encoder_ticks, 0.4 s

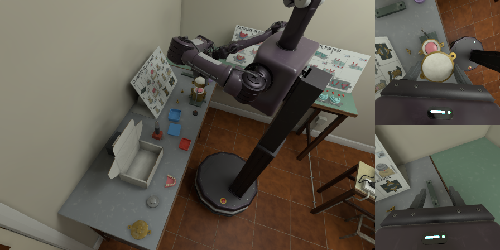R joints 63 62 -96 98 -9 -32 -84, 619 -284 157, 76 4 -64, 5 -100 0, 59. L joints 100 14 -113 97 -57 9 -98, 443 -39 210, -1 -20 -98, -100 3 0, 79. Torso joints 847. Base. Camera -90 845 1039, 35 -52 -78, -77 -64 8
2764,2756,957,3161,1946,1679,1091,59,3181,2206,766,3151,1401,2145,935,79,847,0,0,2048

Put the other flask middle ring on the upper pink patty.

2765,2754,957,3161,1945,1677,1091,59,3166,2094,759,3052,1415,2184,841,69,847,0,0,2048
